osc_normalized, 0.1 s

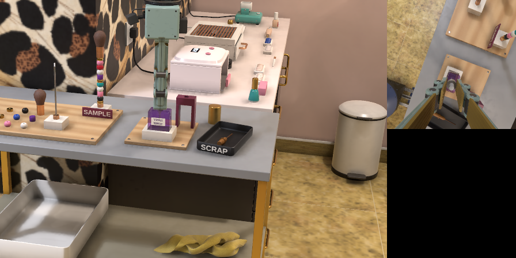R 679 -671 915, 0 0 -100, 23 -97 0, 25. Camera 340 844 1424, 15 -92 -35, -98 -18 4

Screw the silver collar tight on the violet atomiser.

[0.000, 0.000, 0.000, -0.001, -0.001, -0.051, 1.00]
